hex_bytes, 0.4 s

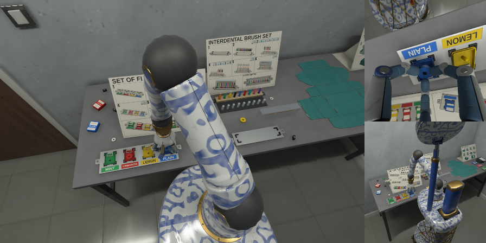R -73 766 359, 0 100 1, -82 -1 57, 22, tips 0 -21 133, 16 9 133, -16 9 133. Base. Head -10 57. Camera 801, 0 83 55, 100 0 0

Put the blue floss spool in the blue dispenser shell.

7FC7FA8A2800800800F38800800800800800800800800800800800800800800
